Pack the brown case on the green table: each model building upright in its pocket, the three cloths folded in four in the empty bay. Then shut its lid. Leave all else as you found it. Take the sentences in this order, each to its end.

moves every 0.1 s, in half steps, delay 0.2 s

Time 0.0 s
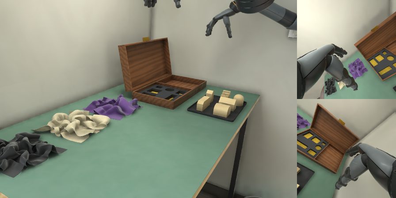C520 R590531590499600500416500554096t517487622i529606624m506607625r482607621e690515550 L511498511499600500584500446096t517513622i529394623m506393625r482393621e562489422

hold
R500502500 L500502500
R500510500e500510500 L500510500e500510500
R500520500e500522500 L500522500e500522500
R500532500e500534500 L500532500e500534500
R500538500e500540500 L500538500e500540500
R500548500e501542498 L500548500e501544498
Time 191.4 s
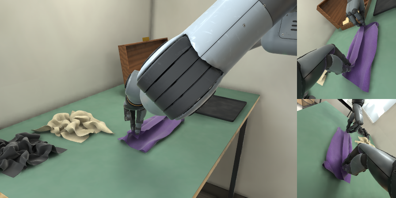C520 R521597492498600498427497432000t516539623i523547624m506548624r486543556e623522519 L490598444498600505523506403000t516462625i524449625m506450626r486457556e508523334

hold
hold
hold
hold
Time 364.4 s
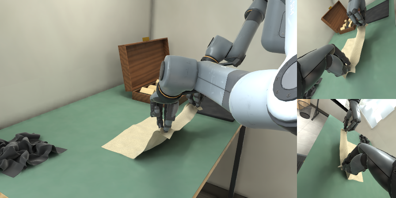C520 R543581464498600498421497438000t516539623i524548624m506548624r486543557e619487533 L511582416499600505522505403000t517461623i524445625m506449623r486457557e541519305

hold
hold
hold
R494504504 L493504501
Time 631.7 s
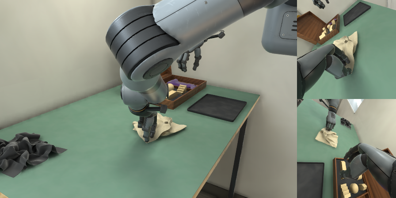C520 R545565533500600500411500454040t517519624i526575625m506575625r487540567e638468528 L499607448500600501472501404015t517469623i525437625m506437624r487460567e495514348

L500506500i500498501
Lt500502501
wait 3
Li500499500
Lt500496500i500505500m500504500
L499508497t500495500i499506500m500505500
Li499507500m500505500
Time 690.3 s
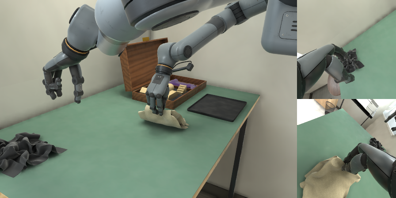C520 R511592467506599510450512414000t517536625i524552625m506551625r486543556e589502525 L442560415501600500589500454060t517491624i527415624m506415624r487460566e500493322

hold
hold
hold
hold
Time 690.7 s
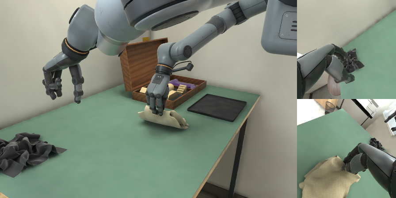C520 R511591467506599510450512414000t517537625i524553625m506551626r486543556e589502525 L441560415501600500589500454060t517491624i527415624m506415624r487460566e500494322

hold
hold
hold
hold
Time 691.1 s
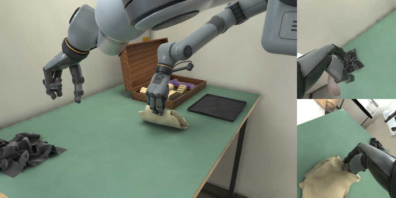C520 R511591467506599510450512414000t517536625i524552625m506551625r486543556e589502525 L442560415501600500589500454060t517491624i527415624m506415624r487460566e500493322

hold
hold
hold
hold
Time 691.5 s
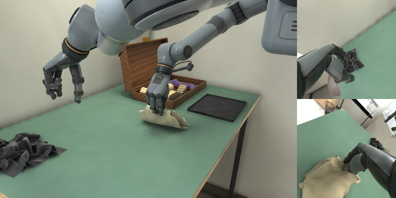C520 R511592467506599510450512414000t518536625i524552625m506550625r486543556e589502525 L442560415501600500589500454060t517491624i527415624m506415624r487460566e500493322

hold
hold
hold
hold
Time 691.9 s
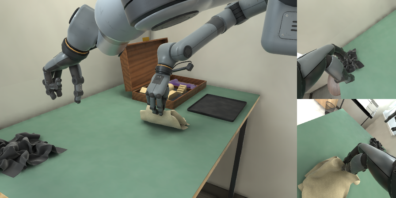C520 R511592467506599510450512414000t517536625i524552625m506551625r486543556e589502525 L441560415501600500589500454060t517491624i527415624m506415624r487460566e500494322

hold
hold
hold
hold
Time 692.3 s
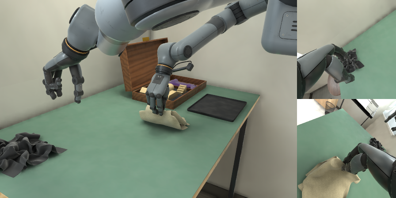C520 R511591467506599510450512414000t517536625i524552625m506551625r486543556e589502525 L442560415501600500589500454060t517491624i527415624m506415624r487460566e500493322

hold
hold
hold
hold
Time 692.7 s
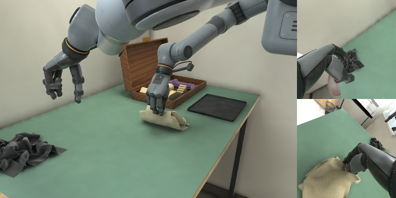C520 R511592467506599510450512414000t517536625i524552625m506551625r486543556e589503525 L442560415501600500589500454060t517491624i527415624m506415624r487460566e500493322

hold
hold
hold
hold
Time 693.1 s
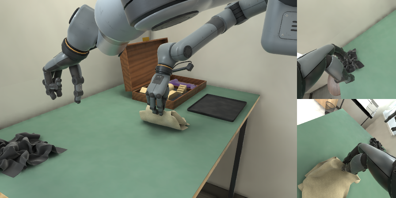C520 R511592467506599510450512414000t517536625i524551625m506550625r486543556e589502525 L441560415501600500589500454060t517491624i527415624m506415624r487460566e500494322

hold
hold
hold
hold
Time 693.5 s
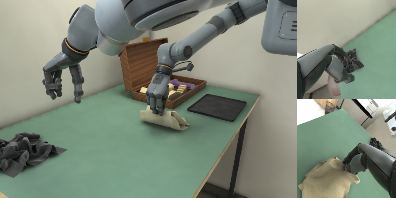C520 R511592467506599510450512414000t516535625i524551625m506551625r486543557e589502525 L441560415501600500589500454060t517491624i527415624m506415624r487460566e500494322

hold
R503492504
R506486507
R506482510
R507478512499502502500
